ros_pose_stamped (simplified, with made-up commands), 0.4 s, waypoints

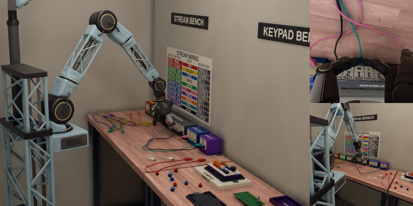R 727 -38 52, 28 -1 -96, 16 99 3, 8, tips 0 -18 159, 30 115 165, 0 13 161, -30 108 170. Base. Camera -899 -2158 818, 57 79 -23, 81 -58 1
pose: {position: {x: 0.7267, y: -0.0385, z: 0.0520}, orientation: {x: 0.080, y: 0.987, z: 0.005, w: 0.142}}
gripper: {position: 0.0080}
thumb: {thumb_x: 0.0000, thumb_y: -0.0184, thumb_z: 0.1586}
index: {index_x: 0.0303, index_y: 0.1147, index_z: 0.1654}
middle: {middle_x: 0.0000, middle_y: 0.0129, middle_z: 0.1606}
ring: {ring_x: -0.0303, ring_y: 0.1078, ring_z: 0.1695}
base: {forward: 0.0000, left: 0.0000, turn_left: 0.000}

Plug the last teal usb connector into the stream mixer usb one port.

pose: {position: {x: 0.7351, y: -0.0406, z: 0.0498}, orientation: {x: 0.081, y: 0.986, z: 0.005, w: 0.142}}
gripper: {position: 0.0000}
thumb: {thumb_x: 0.0000, thumb_y: -0.0054, thumb_z: 0.1506}
index: {index_x: 0.0303, index_y: 0.1051, index_z: 0.1706}
middle: {middle_x: 0.0000, middle_y: -0.0081, middle_z: 0.1476}
ring: {ring_x: -0.0303, ring_y: 0.1037, ring_z: 0.1713}
base: {forward: 0.0001, left: 0.0000, turn_left: 0.000}
